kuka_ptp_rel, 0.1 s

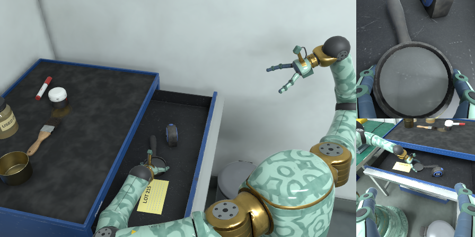R joints 87 67 -10 120 126 -87 93, 302 -170 1090, 37 78 -50, 91 -41 4, 83, tips 0 -50 96, 0 49 97. L joints 80 67 -87 115 69 -28 99, 469 142 750, 55 -55 -63, -71 -71 0, 77, tips 0 44 97, 0 -44 97. Torso joints 196. Camera -183 456 1609, 63 -40 -67, -53 -85 0

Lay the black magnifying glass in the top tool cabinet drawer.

R: PTP_REL {A1 -2.38, A2 0.43, A3 -0.55, A4 1.15, A5 -1.16, A6 0.71, A7 -0.40}
L: GRIP(52.1)
L: SET_thumb({thumb_x 0.0, thumb_y 20.0, thumb_z -2.0})
L: SET_index({index_x 0.0, index_y -32.0, index_z 0.0})
